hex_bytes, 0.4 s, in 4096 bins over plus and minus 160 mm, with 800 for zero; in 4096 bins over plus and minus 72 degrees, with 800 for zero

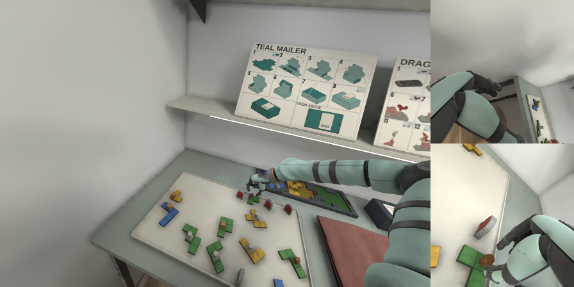R 229 477 452, 0 100 0, -80 0 60, 17, tips 13 18 105, 13 60 106, 5 36 62. L -278 411 -208, 60 -15 78, 65 -47 -59, 81, tips 13 10 103, 18 -89 104, 3 -90 105. Base. Head -33 18. Camera 525, 6 49 87, 99 -12 0

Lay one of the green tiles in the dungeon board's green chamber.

8118028028018027F2C84800800800800800800800800800800800800800800800000800800800800800800800800800800800800800800
